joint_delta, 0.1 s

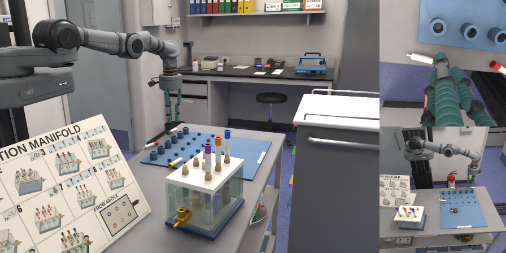R joints -24 -54 92 17 -26 86 0, 314 565 79, 1 -2 -100, 80 -60 2, 28. Torso joints 942. Base. Camera 967 -698 509, -39 87 -31, 92 40 -3

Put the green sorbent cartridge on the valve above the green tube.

R504495505494509489508500 T501 B500500500
